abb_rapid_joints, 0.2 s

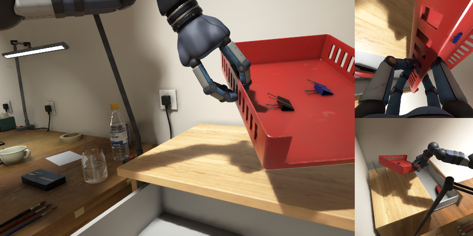R joints 30 32 74 40 -73 30, 457 -369 174, 32 -40 -86, -26 -91 32, 7, tips 0 -10 143, 12 1 144, 2 12 144, -10 -1 142. Torso joints 633. Base. Camera 30 -566 235, 76 61 -21, 61 -79 -8
MoveAbsJ [29.6,32.5,73.7,40.3,-73.2,30.3], vmax, fine, tool0;
g_MoveTo 6.6;
Set_thumb [0.0,-10.4,143.2];
Set_index [12.1,1.3,143.9];
Set_middle [1.7,12.2,144.1];
Set_ring [-10.5,-0.8,142.3];
Set_torso [632.8];
Set_base [0.0,0.0,0.0];

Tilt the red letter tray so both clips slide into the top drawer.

MoveAbsJ [32.1,33.0,72.8,35.7,-72.2,40.5], vmax, fine, tool0;
g_MoveTo 0.0;
Set_thumb [3.0,-1.4,137.5];
Set_index [-7.9,-2.1,130.6];
Set_middle [-8.8,-8.7,129.1];
Set_ring [-2.1,6.9,138.3];
Set_base [0.0,-0.2,0.0];
